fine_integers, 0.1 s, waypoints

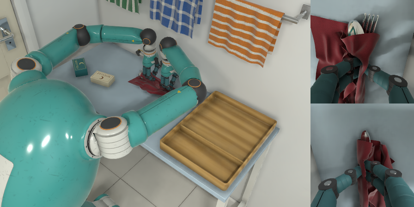R 613 -49 26, 11 -1 -99, -99 1 -11, 0, tips 0 -7 145, 12 5 147, -12 5 147. L 615 61 25, 13 0 -99, 99 -1 13, 0, tips 0 7 143, 12 -5 145, -12 -5 146. Base. Camera -294 -730 966, 56 47 -68, 65 -76 1
61261,-4945,2633,-21534,21807,-1263,0,0,-680,14460,1151,548,14743,-1152,526,14718,61528,6110,2487,21617,21488,1354,0,0,680,14338,1151,-521,14546,-1152,-485,14579,0,0,0

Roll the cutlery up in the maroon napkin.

63647,-5055,2504,-21199,21472,-1891,0,0,-70,14240,1152,-356,14340,-1152,-237,14419,63757,6142,2398,21290,21159,1989,47,0,-24,14061,1152,174,14284,-1151,189,14282,-28,13,2
